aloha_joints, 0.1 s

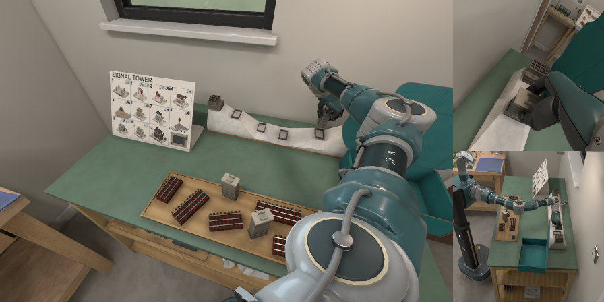R joints 67 86 -72 55 53 -94 122, 306 -792 158, 11 -18 -98, -86 -51 0, 22, tips 16 27 124, 23 63 125, 6 63 125, -10 43 56, -22 42 51. Torso joints 725. Base. Head -42 46. Camera 112 -62 608, 52 -46 -72, -67 -74 0
[1.177, 1.496, -1.252, 0.957, 0.932, -1.645, 2.137, 0.23, 0.016, 0.027, 0.124, 0.023, 0.063, 0.125, 0.006, 0.063, 0.125, -0.010, 0.043, 0.056, -0.022, 0.042, 0.051, 0.725, 0.000, 0.000, 0.000, -0.733, 0.801]

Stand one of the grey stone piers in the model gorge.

[1.145, 1.469, -1.262, 0.917, 0.947, -1.622, 2.172, 0.07, 0.017, 0.046, 0.118, 0.022, 0.053, 0.122, 0.006, 0.054, 0.122, -0.010, 0.044, 0.056, -0.021, 0.042, 0.051, 0.725, 0.000, 0.000, 0.000, -0.733, 0.801]
